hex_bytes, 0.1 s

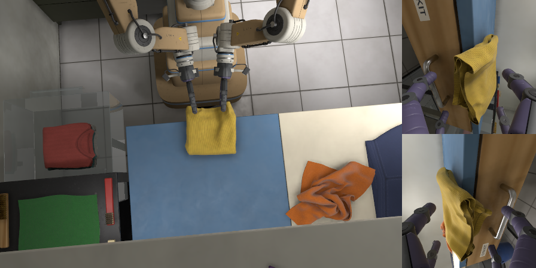R -24 1152 238, 19 31 -93, -6 95 31, 103, tips 0 -60 146, 0 59 147. L 78 1151 246, -4 32 -95, -1 -95 -32, 103, tips 0 60 146, 0 -60 147. Base. Camera 1972, 0 99 12, 100 0 0

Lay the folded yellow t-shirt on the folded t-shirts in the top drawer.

8027F08198008008002E28008008008008008008048038278008008002C5800800800800800800800800800
